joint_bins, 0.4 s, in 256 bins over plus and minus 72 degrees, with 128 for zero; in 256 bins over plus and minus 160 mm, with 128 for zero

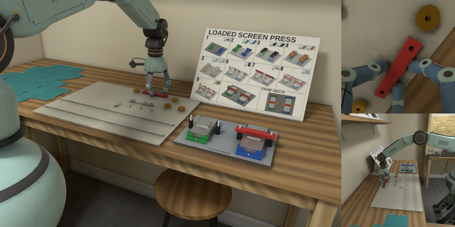R joints 0 63 53 0 57 0, 654 -1 23, 0 0 -100, 100 0 0, 36, tips 0 -27 147, 22 13 147, -22 13 146. Torso joints 289. Base. Camera -289 -496 424, 83 37 -42, 42 -91 3

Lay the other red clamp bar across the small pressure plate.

128 128 128 128 128 128 45 128 134 128 123 125 128 132 126 128 128 128 128 128
